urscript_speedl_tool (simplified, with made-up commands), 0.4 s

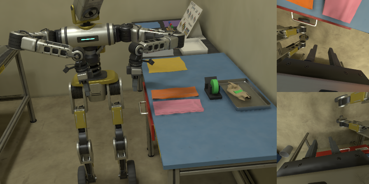R -302 707 1473, 10 99 1, -10 0 100, 38. L -61 707 1497, -10 99 -1, 10 0 -99, 38. Base. Camera 1713, -3 44 90, 100 6 0

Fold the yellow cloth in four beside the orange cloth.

right: speedl(in_tool([-0.003, 0.000, -0.001, 0.00, 0.00, 0.00]), a=5)
right: rq_move(166)
left: speedl(in_tool([0.000, 0.000, 0.000, 0.00, 0.00, 0.00]), a=5)
left: rq_move(168)
set_base([0.009, 0.000, 0.235])
